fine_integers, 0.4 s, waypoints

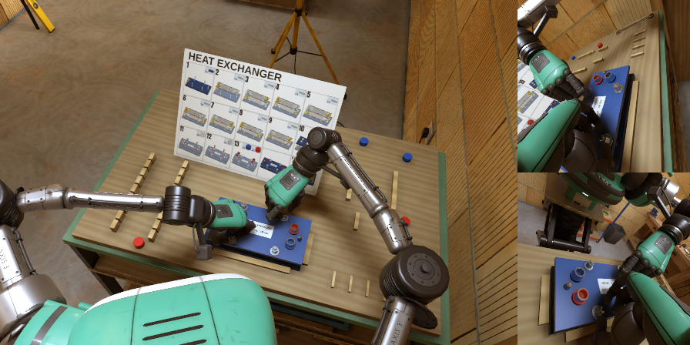R 499 -52 80, -1 0 -100, -79 62 1, 10, tips 17 29 107, 18 65 108, 7 44 74, -10 40 66, -21 39 60. L 404 50 73, 0 0 -100, -63 78 0, 10, tips 17 -29 107, 17 -65 108, 6 -43 74, -10 -40 66, -21 -39 60. Base. Camera 14 -89 907, 58 13 -81, 26 -96 4
49886,-5154,8023,13719,-28141,-160,1030,1736,2923,10668,1755,6531,10770,666,4374,7391,-966,4039,6589,-2148,3899,5966,40415,5034,7259,10520,-29584,-18,1022,1736,-2902,10652,1738,-6540,10807,638,-4307,7391,-1005,-3989,6617,-2103,-3887,5964,0,0,0

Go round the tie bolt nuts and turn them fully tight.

49918,-5173,7172,13675,-28183,-111,972,1695,2934,10662,1757,6511,10762,665,4346,7366,-971,4011,6573,-2132,3898,5974,40405,5096,7211,10513,-29586,-22,1048,1732,-2883,10669,1756,-6554,10778,636,-4347,7361,-1014,-4011,6554,-2071,-3874,5965,13,13,4
